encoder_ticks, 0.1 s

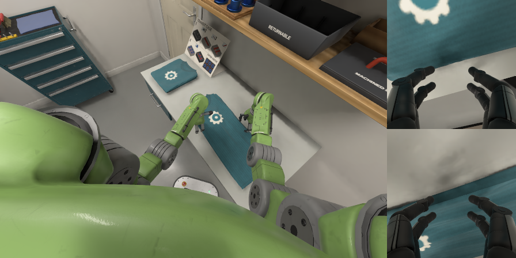R joints 1 16 33 41 144 111 -67, 585 -211 62, 0 0 -100, -87 -50 1, 66, tips 18 -41 146, 18 41 146, -18 41 147, -18 -40 146. L joints -14 -12 58 46 37 -114 81, 490 100 63, 0 0 -100, -87 -50 0, 65, tips 18 40 147, 18 -41 147, -18 -41 147, -18 41 147. Torso joints 805. Base. Camera 95 16 830, 43 12 -90, 27 -96 0
2065,2231,2426,2519,3687,3307,1283,66,18,-41,146,18,41,146,-18,41,147,-18,-40,146,1893,1916,2708,2576,2470,756,2968,65,18,40,147,18,-41,147,-18,-41,147,-18,41,147,805,0,0,2048

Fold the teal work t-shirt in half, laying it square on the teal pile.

2053,2240,2419,2508,3692,3295,1249,66,18,-41,146,18,41,146,-18,41,147,-18,-40,146,1835,1905,2712,2579,2471,765,3073,65,18,40,147,18,-41,147,-18,-41,147,-18,41,147,804,0,0,2048
